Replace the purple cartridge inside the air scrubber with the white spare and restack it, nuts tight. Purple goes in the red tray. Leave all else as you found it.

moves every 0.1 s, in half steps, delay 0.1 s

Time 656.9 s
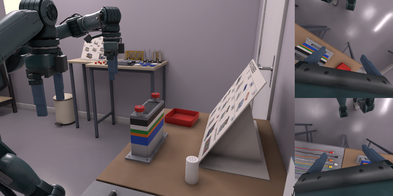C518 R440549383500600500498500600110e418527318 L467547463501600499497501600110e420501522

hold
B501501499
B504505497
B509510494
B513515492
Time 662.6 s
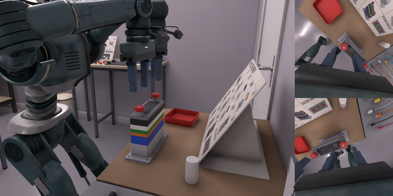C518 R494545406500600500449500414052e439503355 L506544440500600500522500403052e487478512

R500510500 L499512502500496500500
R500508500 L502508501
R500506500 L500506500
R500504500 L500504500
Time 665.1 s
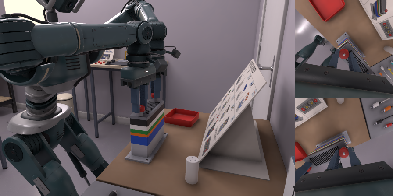C518 R494561407500600500446500416028e439509354 L506560440500600500527500404028e490483510

R501500503500412500500 L500500500500412500500
R502500501500392500500 L500500500500394500500e473474483
R502500501500404500507 L502500501500406500506
R502500501500482500500e500498500 L500500500500484500500
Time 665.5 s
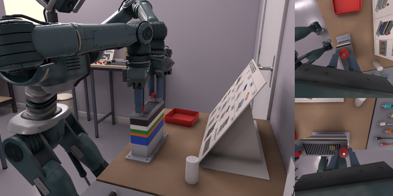C518 R494561407500600500506500400028e440511354 L506560439500600500579500439028e486479507

R502500501500566500514 L499500502500566500515
R502500501500602500512 L500500500500602500511
R500500500500608500500 L502500501500608500500
R500500500500610500500e497488501 L500500500500608500500
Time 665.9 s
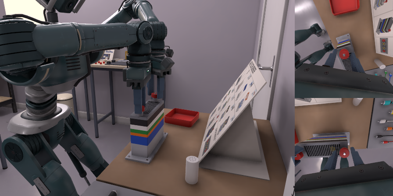C518 R494561407500600500471500404042e440510354 L506560440500600500552500414043e489482509

R500500500500610500500 L500500500500610500500
R500500500500608500500 L500500500500610500500
R500500500500592500480 L500500500500592500480
R500500500500516500500 L500500500500516500500
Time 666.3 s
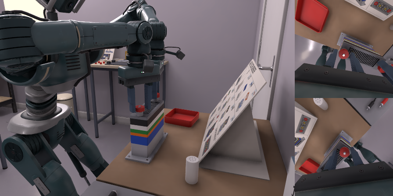C518 R494561407501600500409501458040e439508354 L506560440500600500471500404040e493487512

R501500503500434500500e500500500 L501500498500434500500
R503500502500396500500 L499500497498396499500e480472490
R503500502500388500500 L501500498498390499500
R503500502500388500500 L501500498500390500500
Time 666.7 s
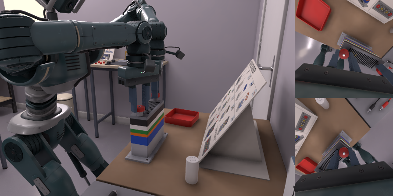C518 R494561407500600500431500428029e439508354 L506560440501600500508500400029e491484510

R503500502500388500500 L500500500500390500500
R502500501500390500500 L500500500498390499500
R502500501500404500506e500500500 L500500500500406500506
R502500501500482500500 L500500500500484500500
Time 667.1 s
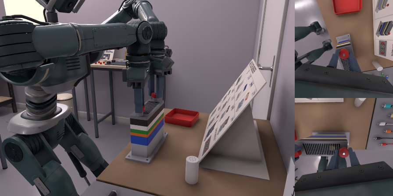C518 R494561407500600500497500400029e440510354 L506560440500600500573500432029e487480508

R502500501500564500514 L500500500500568500515e510510506
R503500502500600500511 L500500500500604500511
R502500501500608500500 L500500500500608500500
R500500500500608500500 L500500500500608500500
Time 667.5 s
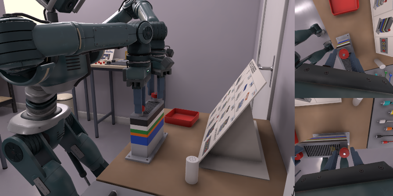C518 R494561407500600500471500404040e440509354 L506560439500600500551500414040e489482509

R498500499502608501500e496492500 L500500500500608500500
R498500499502608501500 L500500500500608500500
R500500500500594500480 L500500500499594502480
R500500500500516500500 L500500500500516500500
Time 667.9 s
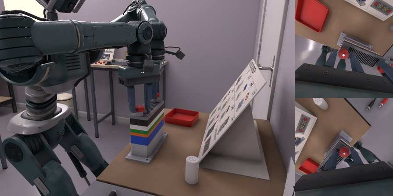C518 R494561407500600501406501466036e439507354 L506560440500600500463500407036e494489512

R502500501500434500500 L500500500500434500500
R504500500501398498500e502502501 L498500499500398500500e480472490
R504500500501390498500 L498500499500390500500
R504500500499388497491 L498500499500390500492
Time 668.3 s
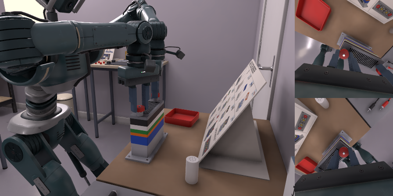C518 R494561407500600500430500428028e439508354 L506560440500600500508500400028e491484510

R504500500499388497500 L500500500500390500500
R504500500501388498500 L500500500500392500500
R504500500501404498507e500502500 L500500500500406500507
R504500500501482498500 L500500500500484500500
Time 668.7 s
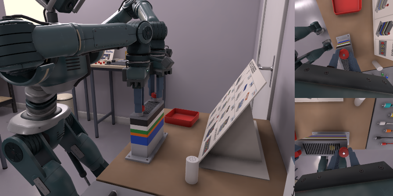C518 R494561407500600500497500400028e440510354 L506560440500600500573500432028e487480508

R503500502501564498514 L500500500500566500514
R503500502501600498512 L500500500500602500512
R502500501500606500500 L500500500500610500500
R500500500500608500500e499488502 L500500500500610500500e518520509
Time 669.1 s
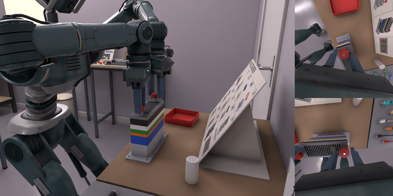C518 R494561407500600500470500405040e440510354 L506560440500600500552500415040e489482509

R500500500500610500500 L500502500500608500500
R500500500500608500500 L500500500500608500500
R500500500502592501480 L500500500500592500480
R500500500500516500500 L500500500500516500500
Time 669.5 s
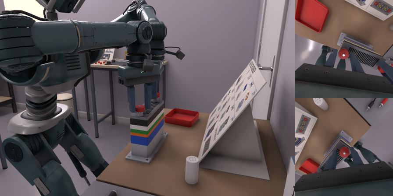C518 R494561407501600500409501458040e439508354 L506560440500600500471500404040e493487512

R500500500500434500500e500500500 L500500500500434500500
R503500502500398500500 L499500497500396500500
R503500502501390498500 L498500499500390500500
R503500502501388498493 L498500499498390499493e477470488
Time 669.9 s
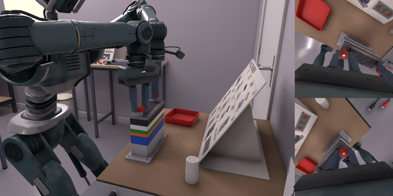C518 R494561407500600500423500436027e439508354 L506560440500600500498500400027e492486511

R503500502501388498500 L498500499498390499500
R503500502501388498500e503502502 L500500500500392500500
R503500502501404498508 L500500500500406500508
R503500502501482498500 L500500500500484500500
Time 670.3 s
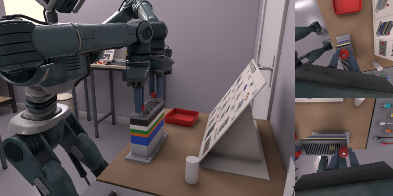C518 R494561407500600500497500400027e440510354 L506560440500600500573500432027e487480508

R503500502501562498515 L500500500500566500514
R503500502501600498513 L500500500500602500513
R500500500500608500500 L500500500500610500500
R500500500500608500500e499488502 L500500500500610500500
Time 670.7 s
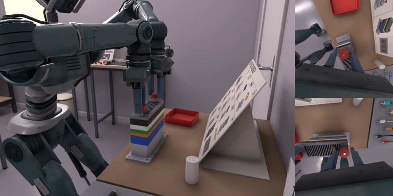C518 R494561407501600500470500404042e440510354 L506560440500600500552500415040e489482509

R500500500500608500500 L500500500500608500500
R500500500502608501500 L500500500500608500500
R500500500502608501500 L500500500500608500500
R500500500500610500500e499488502 L500502500499608502500e512520508
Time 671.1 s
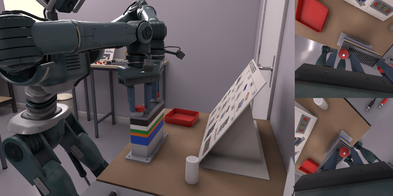C518 R494561407501600501405501467040e439508354 L506560440500600500461500408040e494489512

R500500500500602500500 L500502500499600502500
R500500500500562500500 L500498500500562500500
L500500500
R500500500 L500500500500502500500
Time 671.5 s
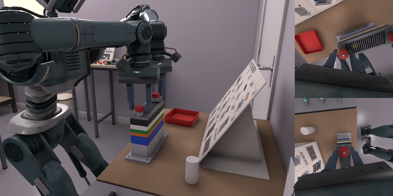C518 R494561407501600500403501526040e439506354 L506560440500600500416500445040e496492513

R500500500502500501500 L500500500500500500500
hold
R500500500500492500480 L500500500500492500480
R500500500498454499500 L500500500500454500500
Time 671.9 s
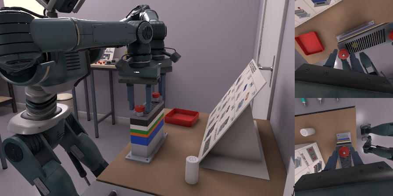C518 R494561407500600501403500526040e439506354 L506560440500600500416500445040e496492513

R500500500498412499500 L500500500500412500500
R502500497500394500500e502502501 L501500498500394500500
R504500498500390500500 L498500499500392500500
R504500498499390497500 L498500499500392500500
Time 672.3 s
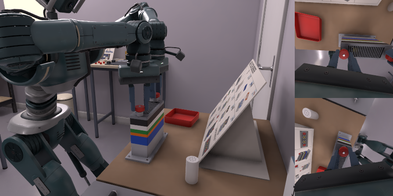C518 R493561407500600500404500471028e439507354 L506560440500600500458500409028e494489512

R506500499499392497500 L498500499500392500492e479470489
R506500499499392497500 L498500499500392500500
R506500499501390498500 L498500499500392500500
R507500500501390498500e502502501 L498500499500392500500
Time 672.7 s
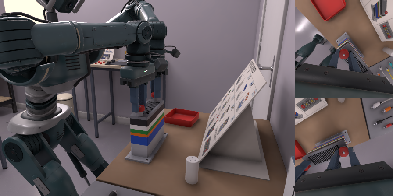C518 R493561407500600500457500410028e439509354 L506560440500600499539499408028e490483510

R507500500500406496506 L498500499500406500507
R509500501500482496500 L498500499500484500500
R506500502501564498515 L498500499500566500515
R506500502501602498511 L500500500499602502512
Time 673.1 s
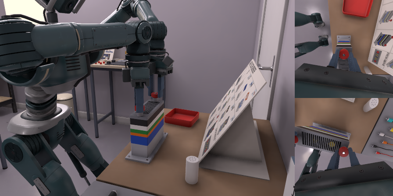C518 R494561407500600500501500400033e440510354 L506560440501600500575499434032e488481509

R502500501500608500500 L502500501500610500500
R500500500500608500500e499488502 L500500500500610500500
R500500500500610500500 L500502500502608501500
R500500500500610500500 L502500501500608500500
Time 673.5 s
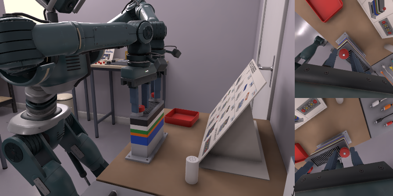C518 R494561407500600500434500425039e439508354 L506560440500600499512499401040e492485511

R500500500500608500500 L500500500500608500500e512518508
R500500500500608500500 L500500500500608500500
R500500500502594501481 L500500500500594500480
R500500500502516501500e499494502 L500500500500516500500
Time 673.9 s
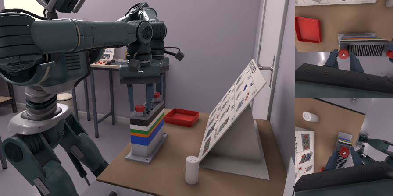C518 R494561407501600500400501507039e439507354 L506560440500600500428500431040e496491513

R500500500500432500500 L500502500500432500500
R504498498499396497500 L498500499500398500500
R504498498499390497500 L498500499500392500500
R504500498499390497500 L498500499500390500500e480470490
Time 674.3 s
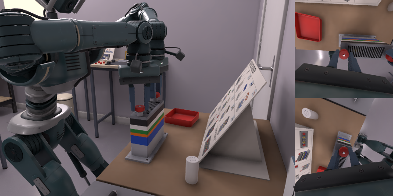C518 R493561407500600501408500462029e439508354 L506560440500600500467500406029e493488512

R506500499499390497500 L498500499500390500500
R506500499499390497500e502500501 L498500499500392500500
R506500499499388497500 L498500499500392500500
R507500500502388497500 L498500499500392500500
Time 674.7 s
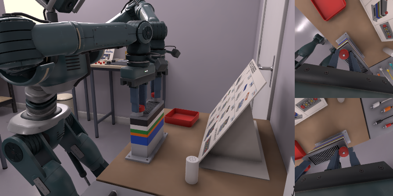C518 R493561407499600500456500410029e440509354 L506560440500600500539500408029e490483510

R507500500502404497506 L498500499500406500506
R506500502502482497500 L498500499500484500500
R506500502501564498514 L498500499500568500514
R506500502501600498511e499490502 L498500499500604500511
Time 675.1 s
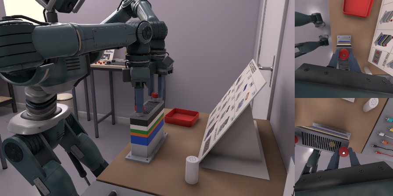C518 R494561407500600500500500400033e440510354 L506560440500600500575500434033e488481509

R502500501501608498500 L502500501500608500500
R500498500500608500500 L500500500500608500500
R500500500500608500500 L500500500500608500500
R500500500500608500500e497488501 L500500500499608502500e515520510
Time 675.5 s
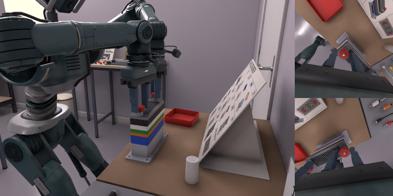C518 R494561407500600500434500425040e440509354 L506560440500600500512500401040e492486511

R500500500500608500500 L500500500499608502500
R500500500502610501500 L500500500500608500500
R500500500502594501480 L500502500500594500480
R500500500500516500500 L501500498500516500500
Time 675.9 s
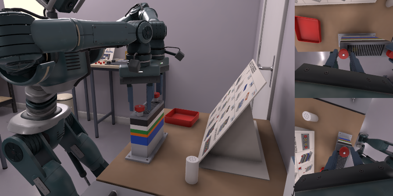C518 R494561407501600500400501499040e439507354 L506560440500600500435500424040e495491513

R500500500500434500500e502500501 L500500500500434500500
R500500500500398500500 L498498499498398499500
R504500498499390497500 L498498499500390500500
R504500498499388497500 L498498499500390500500e479470489
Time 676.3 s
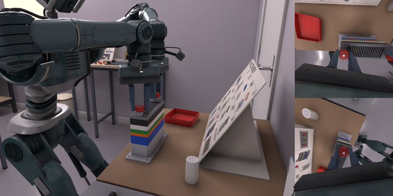C518 R493561407500600500407500462029e439508354 L506560440500600500467500406029e494488512

R506500499499390497500 L498498499500390500500
R506500499499390497500e503502502 L498498499500390500500
R506500499501390498500 L498498499500392500500
R507500500501390498500 L498498499500392500500
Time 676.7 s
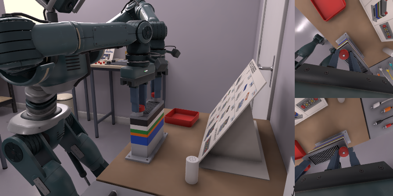C518 R493561407499600500457500410029e439509354 L506560440500600500539500408029e490483510

R507500500501404498506 L498498499500406500506
R506500502502482497500 L498498499500484500500
R506500502502566497514e497492501 L498498499500566500515
R506500502501602498511 L498498499499604502511
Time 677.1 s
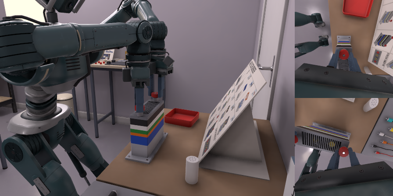C518 R493561407499600500508500400029e440510354 L506560440500600500580500441029e487480508

R502500501500608500500 L500500500500610500500
R500500500500608500500 L500502500500608500500
R500500500500608500500 L500502500500608500500
R500500500500608500500e497488501 L500500500500608500500e513520509
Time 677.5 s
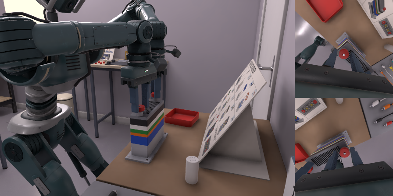C518 R494561407500600500434501425040e440509354 L506560440500600500512500401040e492486511

R500500500500608500500 L500500500500608500500
R500500500500608500500 L500500500500608500500
R500500500502594501480 L500502500500594500480
R500500500502516501500 L500500500500516500500
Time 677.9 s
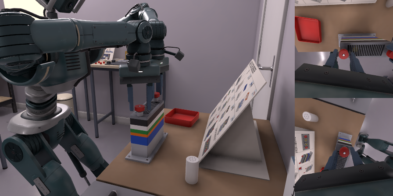C518 R494561407501600500400501507040e439507354 L506560440501600500428500430040e496492513

R500500500500434500500e500500500 L500500500500434500500
R501500498498398499500 L499498497500398500500
R503500499499390497500 L499498497500390500500e482472491
R503500499501388498500 L498498499500390500500
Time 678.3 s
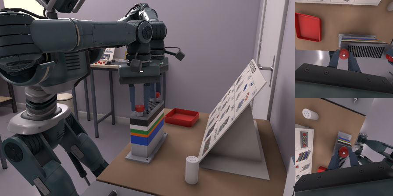C518 R494561407500600500404500472027e439507354 L506560440500600500457500410027e495490513

R504500500501388498500 L498498499500390500500
R504500500499390497500 L498498499500392500500
R504500500499390497500e500500500 L498498499500392500500
R504500500501390498500 L498498499500392500500e474470486
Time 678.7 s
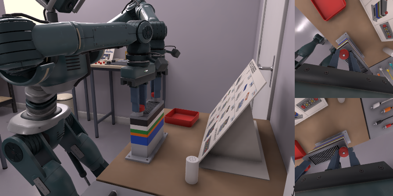C518 R493561407499600500457500410027e440509354 L506560440500600500539500408027e491484510

R506500502501404498508 L500498500500406500508
R506500502501482498500 L500498500500484500500
R506500502501564498514 L498498499500568500514
R504500500501600498512 L500498500500602500512
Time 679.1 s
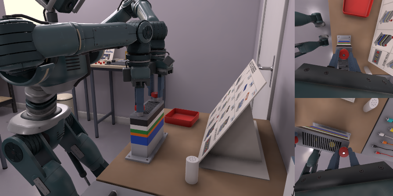C518 R493561407499600500508500400027e440510354 L506560440500600500580500440027e487480508

R500500500501608498500 L502500501500608500500
R500500500500610500500e497488501 L500502500500608500500
R500500500499608502500 L500502500500608500500
R500500500500608500500 L500500500500610500500
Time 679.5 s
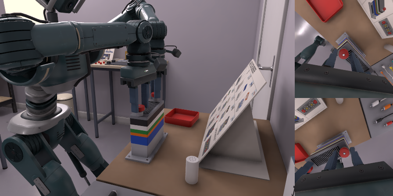C518 R494561407500600501434501425039e439508354 L506560440500600500512500401039e492486511

R500500500500608500500 L500500500500610500500
R500500500500610500500e497490501 L500500500500608500500
R499500502500602500500 L500500500499600502500
R499500502502562501500 L500500500499562502500
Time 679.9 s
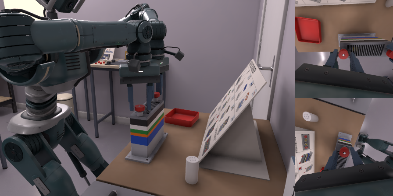C518 R494561407501600500400501499039e439507354 L506560440501600500434500425039e496491513

L500500500500520500500
R501500498500502500500
hold
R500500500500492500481 L500500500500492500480
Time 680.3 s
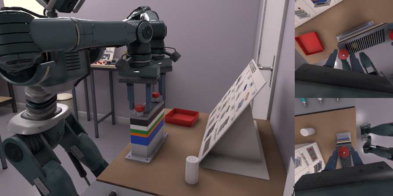C518 R494561407501600501403500526039e439506354 L506560440500600499416500445039e497493514

R500500500500454500500 L500500500500454500500e492484495
R500500500500412500500 L500500500500412500500
R502500497498394499500 L498500499500394500500
R504500498499392497500e500502500 L498500499500392500500
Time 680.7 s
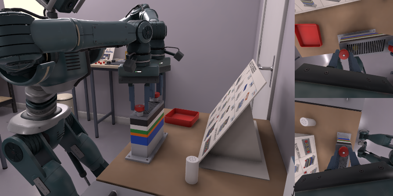C518 R494561407500600501402500481028e439508354 L506560440500600499449500414028e494489513

R504500498499392497500 L498500499500392500500
R506500499499390497490 L498500499500390500500
R506500499501390498500 L498500499500390500500
R506500499501390498500 L498500499500392500500e476470485
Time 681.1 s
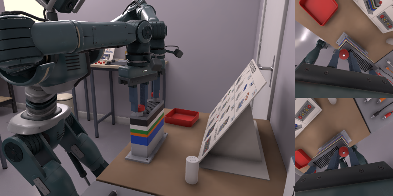C518 R493561407500600500439500421028e439508354 L506560440500600499519499402028e492486511

R507500500499390497500 L498500499500392500500
R507500500502406497506 L498500499500406500506
R509500501502484497500e499494502 L498500499500484500500
R508500503499564497514 L498500499500568500515
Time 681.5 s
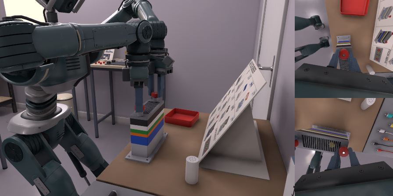C518 R493561407499600500513500401029e440511354 L506560440501600500583499445028e487480508

R506500502499600497511 L498500499501604503511
R500500500501608498500 L500500500501608503500
R500500500500610500500 L500500500500608500500
R500500500500610500500 L500500500498610499500
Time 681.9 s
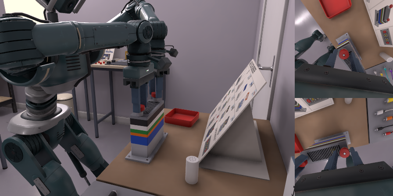C518 R494561407501600500451501413040e439509354 L506560440500600500533500406039e491485511

R500500500500608500500e497488501 L500500500500610500500e515520507
R500500500502608501500 L500500500500608500500
R500500500502608501500 L501500498500608500500
R500500500499594502480 L500502500500592500480
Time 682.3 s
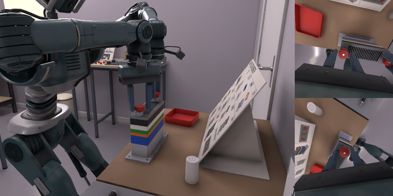C518 R494560407501600500403501478040e439507354 L506560440500600500451500413039e495490513

R500498500500516500500 L500500500500514500500
R500498500500432500500e500500500 L500500500500434500500
R503498499501396498500 L498500499500398500500e484474492
R503498499499390497500 L498500499500390500500
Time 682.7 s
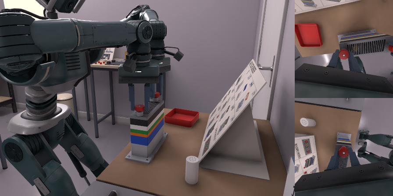C518 R494561407500600500400500492029e439507354 L506560440501600500440500420029e495491513

R504498498499390497500 L498500499500390500500
R506498499501388498500 L498500499500392500500
R506498499501388498500e502500501 L498500499500392500500
R506498499501390498500 L498500499500390500500
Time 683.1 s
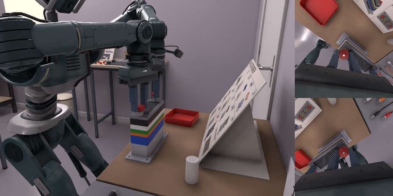C518 R493561407499600500448500415029e439509354 L506560440500600500529500404029e491485511

R507498500502390497500 L498500499500392500500
R506498502502404497506 L498500499500408500506
R506498502502480497500 L498500499500484500500
R506498502501564498514 L498500499500566500515e508508505
